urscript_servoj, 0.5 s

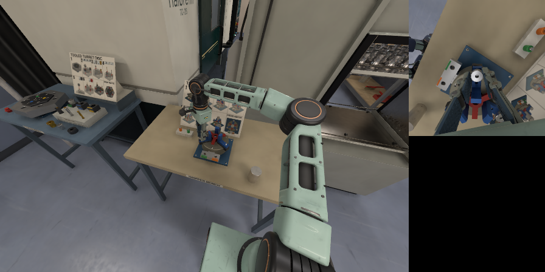R joints 8 72 89 88 108 -90 -58, 468 323 136, 0 0 -100, 67 74 0, 26. Torso joints 373. Base. Head 17 47. Camera -4 159 659, 66 20 -73, 30 -95 0
servoj([0.1439, 1.2643, 1.5603, 1.5414, 1.8763, -1.5709, -1.0052])
rq_move(207)
set_torso([0.373])
set_base([0.000, 0.000, 0.0000])
set_head([0.3021, 0.8144])

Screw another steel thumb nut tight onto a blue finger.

servoj([0.1408, 1.1599, 1.4428, 1.5482, 1.9869, -1.4616, 0.1489])
rq_move(255)
set_base([0.000, 0.000, -0.0001])
